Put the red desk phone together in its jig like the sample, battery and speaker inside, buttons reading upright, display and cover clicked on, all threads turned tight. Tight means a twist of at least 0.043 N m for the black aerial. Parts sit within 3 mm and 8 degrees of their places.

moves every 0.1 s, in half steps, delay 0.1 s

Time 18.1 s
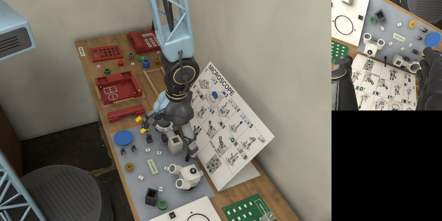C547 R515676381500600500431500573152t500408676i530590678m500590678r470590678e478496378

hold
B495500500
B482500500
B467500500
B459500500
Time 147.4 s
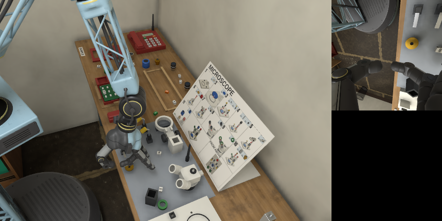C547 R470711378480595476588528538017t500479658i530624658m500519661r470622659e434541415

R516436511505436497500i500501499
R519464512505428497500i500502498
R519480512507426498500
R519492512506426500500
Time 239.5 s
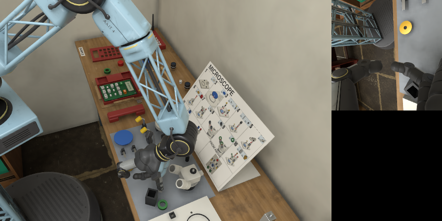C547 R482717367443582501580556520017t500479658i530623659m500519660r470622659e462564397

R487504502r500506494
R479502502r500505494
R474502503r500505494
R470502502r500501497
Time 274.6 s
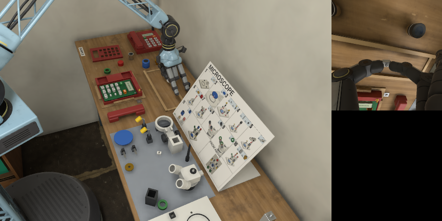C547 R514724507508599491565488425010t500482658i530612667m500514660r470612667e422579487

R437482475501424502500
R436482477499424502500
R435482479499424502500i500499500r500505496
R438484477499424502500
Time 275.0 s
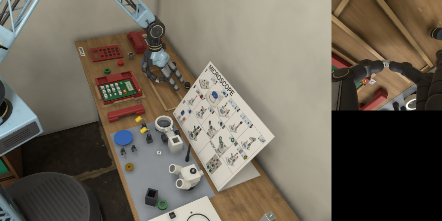C547 R501721503511599497595489472010t500482658i530613666m500514660r470612668e420564475

R438486475499424502500
R436488477499424502500
R438492477499424504500
R438496475499424504500
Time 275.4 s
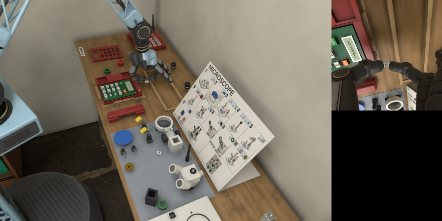C547 R488718498510599502596490527010t500482658i530611667m500514660r470612667e421554462

R438500475499424504500
R438500477499424502500
R440500478499424502500
R438500477499424502500
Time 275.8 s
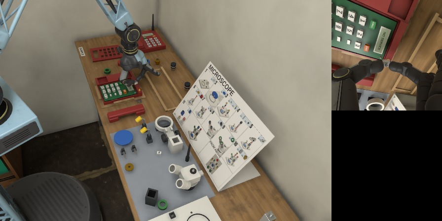C547 R474718494506600506566491574010t500482658i530611667m500514660r470612667e424548451

R438500477497424503500
R438500477498424501500
R440500478498424501500
R440502478498424501500
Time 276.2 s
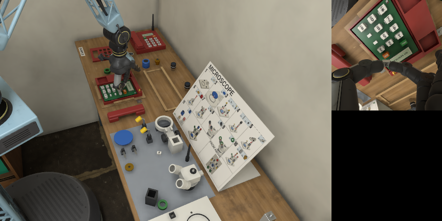C547 R461718489502600507516493598010t500482658i530611667m500514660r470612667e426545442

R444512479498430501500
R449526481499438502500
R466536488499458502500
R481538492499478502500
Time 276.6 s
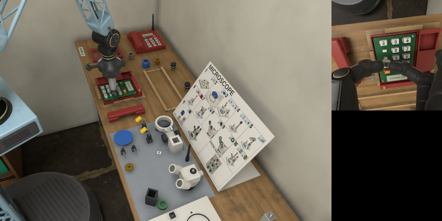C547 R450721485498600506468494594010t500482658i530611667m500514660r470612667e429546441

R492526500500490500500
R498510499500498500500
hold
hold
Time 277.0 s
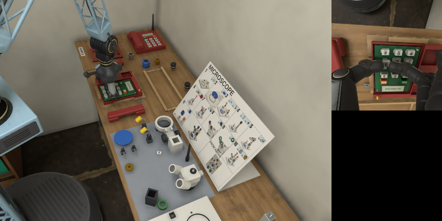C547 R448726484498600506462494592010t500482658i530611667m500514660r470612667e431548443

Ri500499501r500504497
R500504500i500498501m500495497
R502508499i500498502r500503498
R502512499
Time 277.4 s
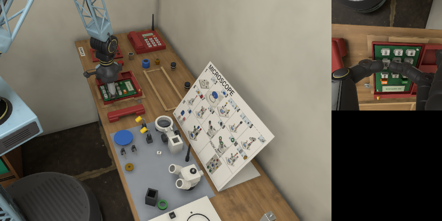C547 R448726484498600506462494592010t500482658i530610668m500514660r470614666e431549443

R500512500
R500510500
R500508500
R500506500
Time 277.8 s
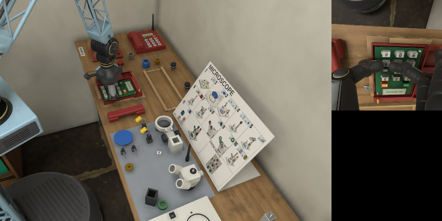C547 R448729484498600506462494592010t500481658i530609669m500514660r470615665e432550445

hold
R500500500
hold
hold
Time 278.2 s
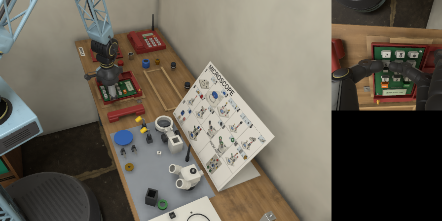C547 R448729484498600506462494592010t500481658i530609669m500514660r470615665e432550445

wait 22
Rm500496499
hold
Rt500501499m500498499
R500500500t500499500m500500499
Rm500501500
